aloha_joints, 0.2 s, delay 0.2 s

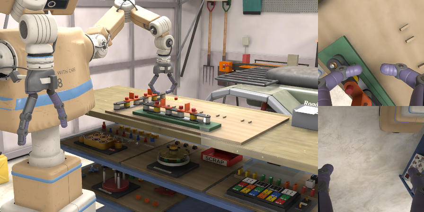R joints -14 142 26 124 -58 40 65, 309 -354 187, 0 0 -100, 0 100 0, 126, tips 0 -74 146, 0 74 147. L joints 11 122 -22 120 -67 21 -20, 219 538 94, -3 2 -100, 71 71 -1, 27, tips 0 22 130, 0 -21 131. Torso joints 467. Base. Camera 928 -1062 469, -40 88 -24, 91 42 1
[0.195, 2.123, -0.389, 2.094, -1.162, 0.366, -0.345, 0.22, 0.000, 0.022, 0.130, 0.000, -0.021, 0.131, -0.242, 2.471, 0.448, 2.160, -1.016, 0.691, 1.133, 1.00, 0.000, -0.074, 0.146, 0.000, 0.074, 0.147, 0.467, 0.000, 0.000, 0.000]

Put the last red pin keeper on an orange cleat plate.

[0.096, 2.108, -0.538, 1.703, -1.123, 0.415, -0.723, 0.22, 0.000, 0.022, 0.130, 0.000, -0.022, 0.131, -0.243, 2.472, 0.449, 2.159, -1.016, 0.691, 1.133, 1.00, 0.000, -0.074, 0.146, 0.000, 0.074, 0.147, 0.467, 0.000, 0.000, 0.000]
